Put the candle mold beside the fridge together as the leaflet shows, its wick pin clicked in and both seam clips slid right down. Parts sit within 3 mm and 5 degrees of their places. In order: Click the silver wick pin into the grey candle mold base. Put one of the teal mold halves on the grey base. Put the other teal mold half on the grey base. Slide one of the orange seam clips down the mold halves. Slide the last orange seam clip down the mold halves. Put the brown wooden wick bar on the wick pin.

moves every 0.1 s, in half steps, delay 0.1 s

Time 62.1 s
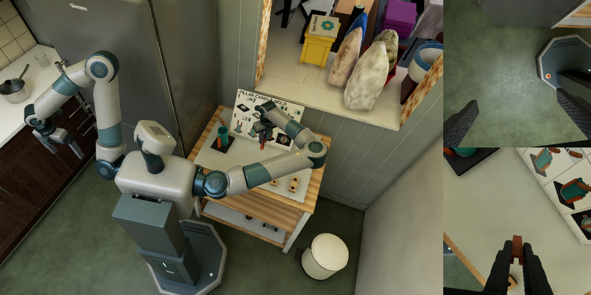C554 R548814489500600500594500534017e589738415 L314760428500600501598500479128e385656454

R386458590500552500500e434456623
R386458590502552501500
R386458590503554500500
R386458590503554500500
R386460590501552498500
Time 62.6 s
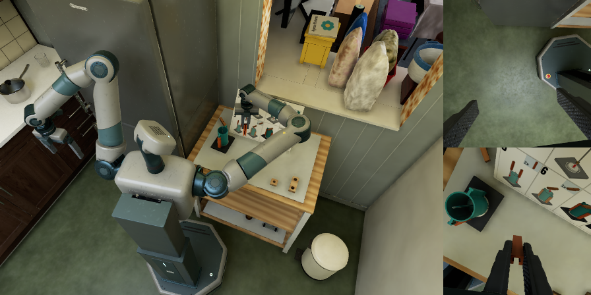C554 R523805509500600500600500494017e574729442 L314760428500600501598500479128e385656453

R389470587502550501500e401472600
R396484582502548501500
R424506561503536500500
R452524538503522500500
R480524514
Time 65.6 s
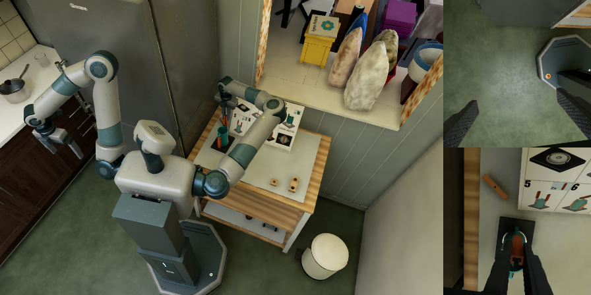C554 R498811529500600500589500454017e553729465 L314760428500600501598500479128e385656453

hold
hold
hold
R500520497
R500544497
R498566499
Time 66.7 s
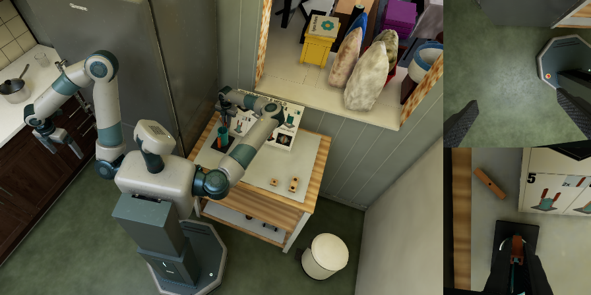C554 R498830529500600500589500454017e553739468 L314760428500600501598500479128e385656453

R498554499e492530509
R500538497
R498518499
R500508497
hold
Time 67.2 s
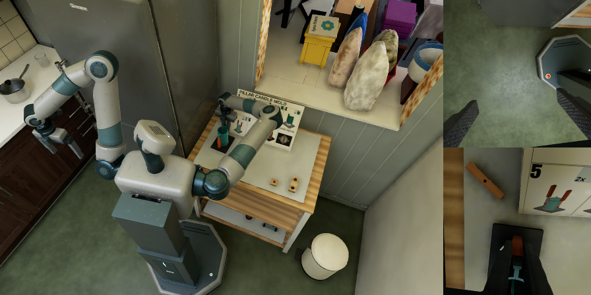C554 R498840529500600500589500454017e551744470 L314760428500600501598500479128e385656453

hold
hold
R500502497500500500517
hold
hold
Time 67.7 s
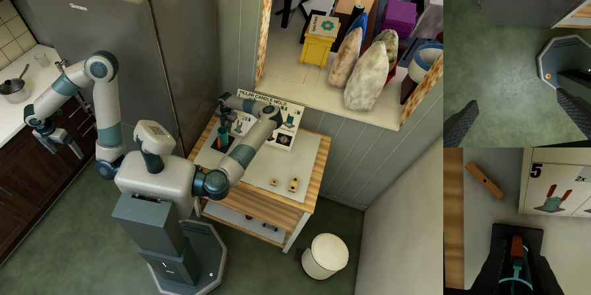C554 R498840529500600500589500454034e551744470 L314760428500600501598500479128e385656453

hold
R500492497
R500470500
R500444500
R500418500
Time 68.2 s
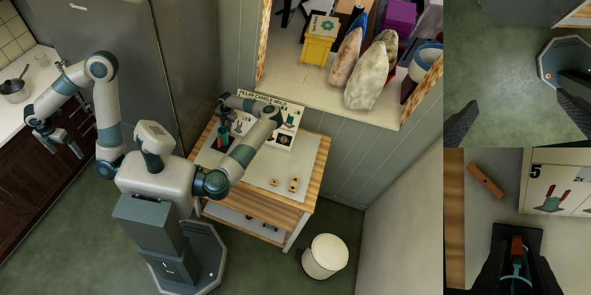C554 R498838529500600500589500454034e551744469 L314760428500600501598500479128e385656453

R498408499500498500500
R497424510500488500500
R492454530500474500512
R488496561500452500500
R483528588500432500500
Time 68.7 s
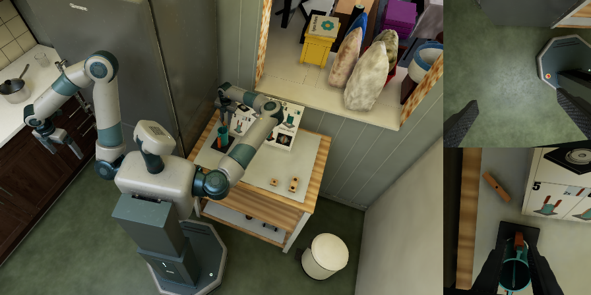C554 R497823533500600500593500462046e551736468 L314760428500600501598500479128e385656453

R478546605500418500500
R477554612500412500500
R477560610501412498500
R478568602503418500500
R485570576503440500500
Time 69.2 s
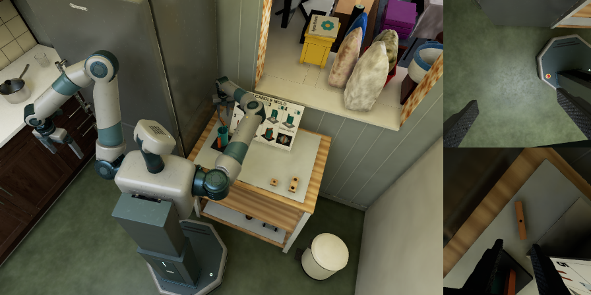C554 R492834556499600498597501524046e533748481 L314760428500600501598500479128e385656453

R491566548504462498500
R497544521504482498500
hold
hold
hold
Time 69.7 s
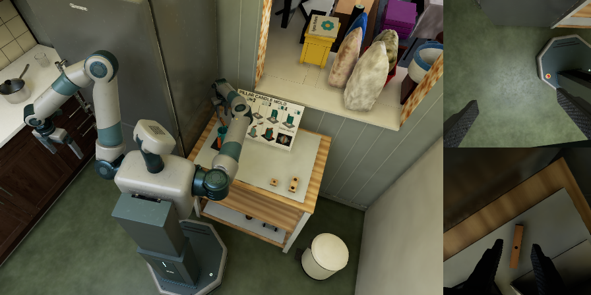C554 R490844565500600499589500545046e518759486 L313760428500600501598500479128e385656453

hold
R500518497
R500536497
R501554496
R500554497
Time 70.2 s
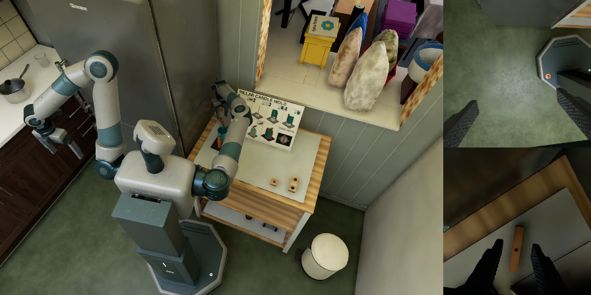C554 R490848565500600500589500545046e518760486 L313760428500600501598500479128e385656453

R501550496
R500538497
R503522497
hold
hold
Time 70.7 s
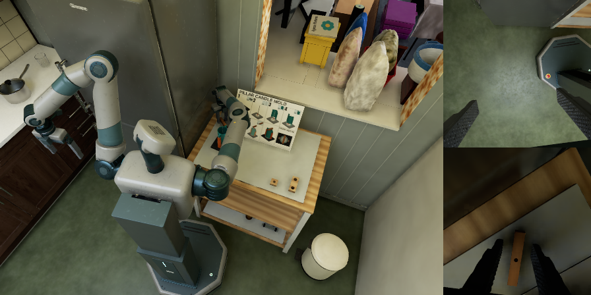C554 R491858565500600500589500545046e515767486 L313760428500600501598500479128e385656453

R500498497501500498460
R500498497501500498460
R500498497500500500468
hold
hold
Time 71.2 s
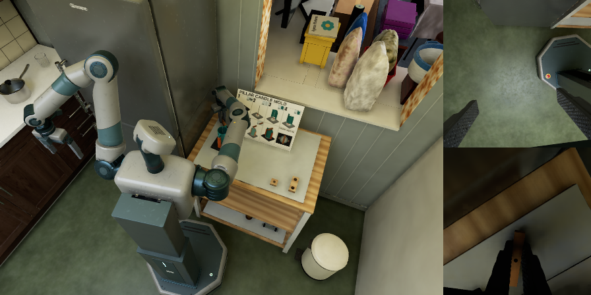C554 R491858565500600500589500545015e515767486 L313760428500600501598500479128e385656453

hold
R501470496500498500500
R501442493500496500500
R504404483500490500500
R509386468500484500500e556420487 Le503502505
R516376448500478500500
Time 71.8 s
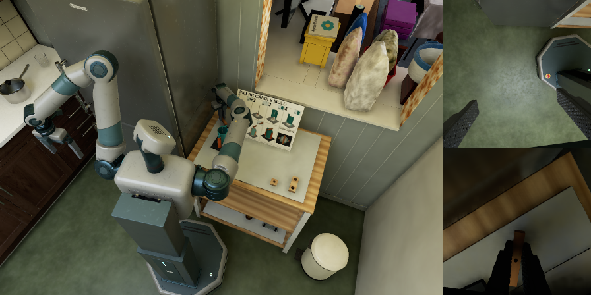C554 R491850564501600500588499547015e519762486 L313760428500600500598500479128e385656453

R522378432499474502500
R525388416499468502500
R527394404496466502500
R522400398497462500500
R516404392497462500500
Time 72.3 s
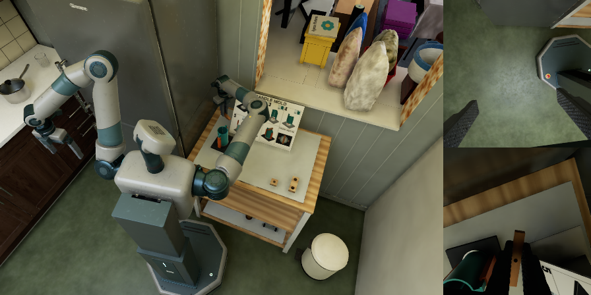C554 R495824550501600502576499565015e539742477 L314760428500600501598500479128e385656453

R503412392497460500500
R487426392497460500500
R464454403497464500500e526468472
R451488419497470500500e509486489
R456520444497478500500e497504503
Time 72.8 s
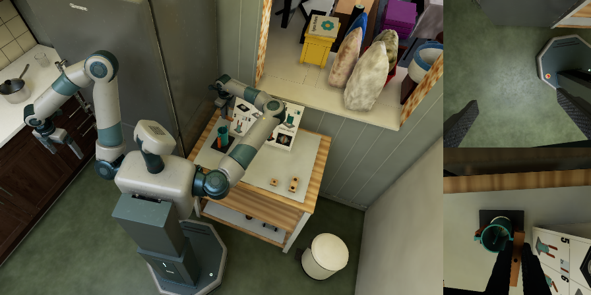C554 R495807528500600502554498584015e553731466 L314760428500600501598500479128e385656453

R470538467
R486532485497494500500
hold
hold
hold
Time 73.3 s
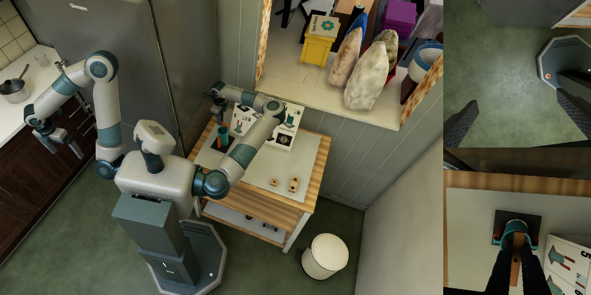C554 R489812520500600500546500589015e553732466 L314760429500600500598500479128e385656453

hold
R500510497
R500522497
R501528496
R500526497499500502500
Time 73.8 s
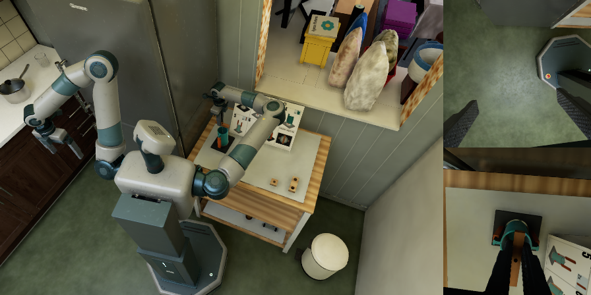C554 R489814520500600500545500589015e553733466 L314760428500600501598500479128e385656453

R500524497
R500526497
R500534497
R500538497
R500536497
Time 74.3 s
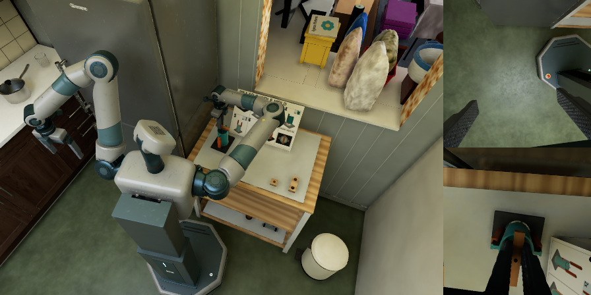C554 R489820520500600499545501589015e553737467 L314760428500600501598500479128e385656453

R500526497
R498516499
hold
hold
hold
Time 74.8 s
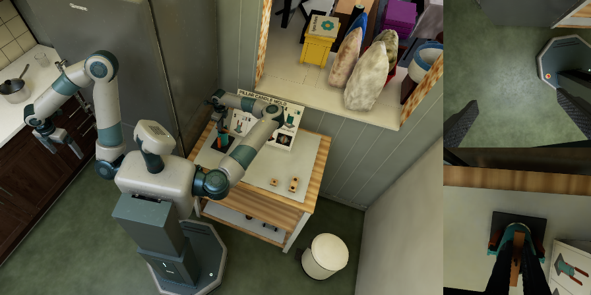C554 R489826520500600499545501589015e553741468 L314760428500600501598500479128e385656453

hold
R500500497500500500510
R500500497500500500509
hold
hold
R501484498
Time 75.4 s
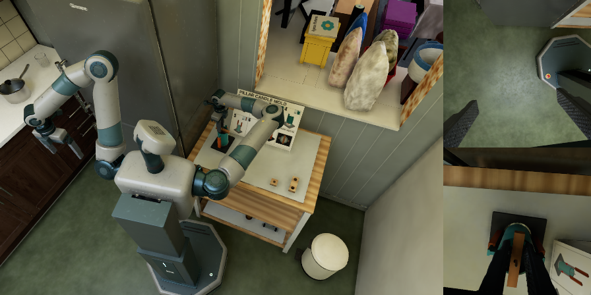C554 R489826520500600499545501589024e553741468 L314760428500600501598500479128e385656453

R501460498
R501428498e495456496
R500398497
R500378497498500499540
R498368496498500499540
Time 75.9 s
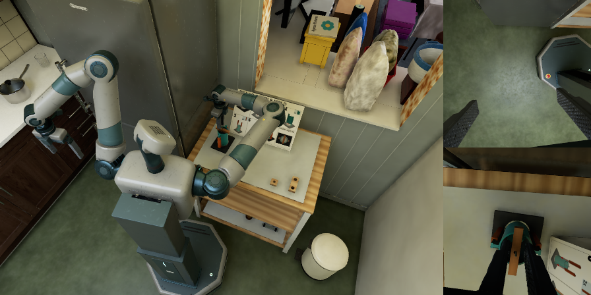C554 R489813520500600499546501589025e553731466 L314760428500600501598500479128e385656453

R498378499500500500532
R498402499
R500436497
R500468497
R500488497
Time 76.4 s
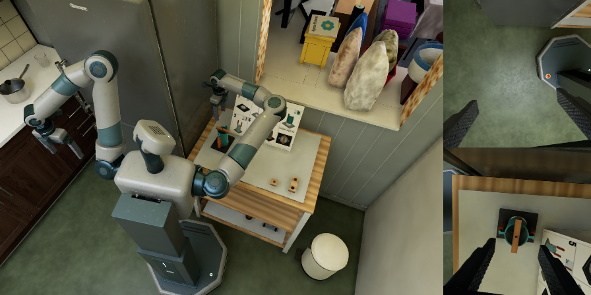C554 R489792520500600500546500589070e552723464 L314760428500600501598500479128e385656453

hold
hold
hold
hold
hold
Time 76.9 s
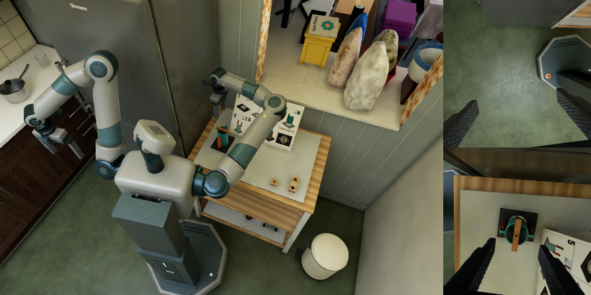C554 R489791520500600499546501589070e552722464 L314760428500600501598500479128e385656453

hold
hold
hold
hold
